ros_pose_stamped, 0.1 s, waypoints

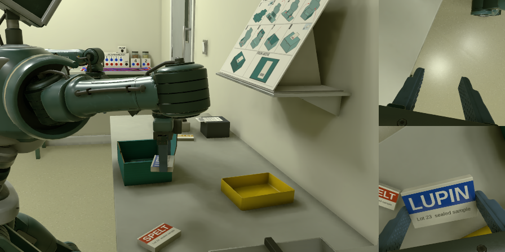R 319 -241 136, 1 -2 -100, 61 79 -1, 89. L 355 305 164, 0 0 -100, -98 18 0, 50. Base. Camera -159 -983 464, 58 77 -26, 80 -59 2
right_pose: {position: {x: 0.3195, y: -0.2411, z: 0.1358}, orientation: {x: 0.325, y: 0.946, z: -0.006, w: 0.008}}
right_gripper: {position: 0.0888}
left_pose: {position: {x: 0.3546, y: 0.3055, z: 0.1635}, orientation: {x: 0.639, y: -0.769, z: -0.001, w: 0.000}}
left_gripper: {position: 0.0497}
base: {forward: 0.0000, left: 0.0000, turn_left: 0.000}

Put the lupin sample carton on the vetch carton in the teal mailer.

right_pose: {position: {x: 0.2993, y: -0.1568, z: 0.1417}, orientation: {x: 0.205, y: 0.979, z: -0.001, w: 0.001}}
right_gripper: {position: 0.0867}
left_pose: {position: {x: 0.3546, y: 0.3056, z: 0.1632}, orientation: {x: 0.639, y: -0.769, z: -0.001, w: 0.001}}
base: {forward: -0.0006, left: 0.0005, turn_left: -0.001}
